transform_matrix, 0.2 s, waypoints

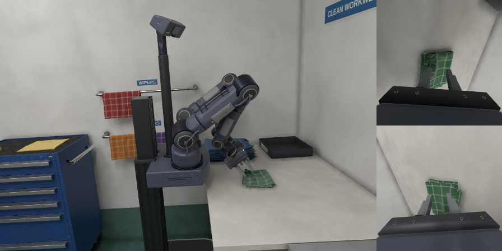R 367 -107 889, 62 3 -79, -79 11 -61, 36. L 378 38 889, 61 -11 -78, 79 0 61, 36. Base. Camera 119 -1312 1420, -3 97 -22, 100 2 -7
right matrix: -0.064 -0.785 0.616 0.367 -0.994 0.105 0.031 -0.107 -0.089 -0.610 -0.787 0.889; gripper: 0.036
left matrix: 0.070 0.789 0.610 0.378 0.994 -0.003 -0.110 0.038 -0.085 0.614 -0.785 0.889; gripper: 0.036
base: 0.000 0.000 0.000

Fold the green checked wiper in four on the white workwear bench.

right matrix: -0.061 -0.825 0.562 0.367 -0.995 0.096 0.033 -0.107 -0.081 -0.557 -0.827 0.895
left matrix: 0.064 0.828 0.557 0.378 0.994 -0.004 -0.108 0.040 -0.088 0.560 -0.824 0.895
